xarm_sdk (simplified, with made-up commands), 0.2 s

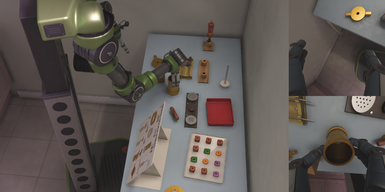R 454 138 844, -1 -4 -100, -6 -100 4, 47, tips 0 -30 143, 12 33 146, -12 35 146. L 228 384 965, 38 30 -87, 8 -95 -29, 126, tips 0 75 145, 12 -74 147, -12 -74 147. Base. Camera 89 -1247 2409, 9 64 -76, 98 -18 -3
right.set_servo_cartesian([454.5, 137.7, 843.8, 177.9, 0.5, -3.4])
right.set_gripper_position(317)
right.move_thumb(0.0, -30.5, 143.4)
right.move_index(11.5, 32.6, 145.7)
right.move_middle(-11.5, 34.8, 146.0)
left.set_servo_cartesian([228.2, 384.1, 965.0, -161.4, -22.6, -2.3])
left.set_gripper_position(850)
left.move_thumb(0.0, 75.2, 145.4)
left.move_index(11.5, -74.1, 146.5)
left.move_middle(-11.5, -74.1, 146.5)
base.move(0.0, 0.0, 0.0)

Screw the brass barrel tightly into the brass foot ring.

right.set_servo_cartesian([451.8, 136.0, 835.1, 178.1, 0.5, -16.1])
right.set_gripper_position(218)
right.move_thumb(0.0, 0.8, 131.5)
right.move_index(11.5, 6.1, 138.1)
right.move_middle(-11.5, 5.2, 138.1)
left.set_servo_cartesian([228.6, 384.3, 965.1, -161.4, -22.6, -2.3])
base.move(-0.1, 0.0, 0.0)
